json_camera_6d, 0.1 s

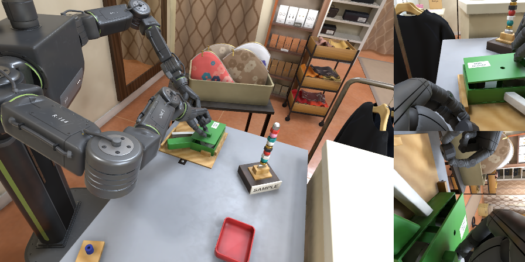R 29 5 817, 55 78 32, 37 -56 74, 1, tips 13 29 104, 13 48 106, 5 37 56, -8 34 51, -17 33 45. L -30 -66 951, -14 99 1, -99 -14 4, 18, tips 13 -24 104, 20 -56 105, 5 -54 105, -8 -36 47, -18 -35 43. Base. Camera 585, 8 -78 -63
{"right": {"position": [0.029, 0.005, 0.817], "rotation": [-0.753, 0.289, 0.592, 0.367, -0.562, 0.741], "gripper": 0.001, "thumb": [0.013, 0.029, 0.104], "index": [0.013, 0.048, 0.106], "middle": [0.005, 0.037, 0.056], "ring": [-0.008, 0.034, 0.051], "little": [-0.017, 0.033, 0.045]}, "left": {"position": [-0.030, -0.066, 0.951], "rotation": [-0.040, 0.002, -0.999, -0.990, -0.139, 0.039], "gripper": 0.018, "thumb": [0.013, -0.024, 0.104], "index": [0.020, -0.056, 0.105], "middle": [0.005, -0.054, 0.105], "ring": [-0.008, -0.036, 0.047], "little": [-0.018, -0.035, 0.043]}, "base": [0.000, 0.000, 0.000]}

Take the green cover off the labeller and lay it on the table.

{"right": {"position": [0.029, -0.001, 0.812], "rotation": [-0.752, 0.289, 0.592, 0.368, -0.561, 0.742], "gripper": 0.000, "thumb": [0.014, 0.041, 0.100], "index": [0.016, 0.035, 0.101], "middle": [0.005, 0.037, 0.054], "ring": [-0.008, 0.034, 0.049], "little": [-0.017, 0.033, 0.044]}, "left": {"position": [-0.030, -0.066, 0.951], "rotation": [-0.039, 0.002, -0.999, -0.990, -0.139, 0.039], "gripper": 0.003, "thumb": [0.015, -0.037, 0.101], "index": [0.019, -0.048, 0.103], "middle": [0.005, -0.049, 0.103], "ring": [-0.008, -0.036, 0.047], "little": [-0.018, -0.034, 0.043]}, "base": [0.000, 0.000, 0.000]}
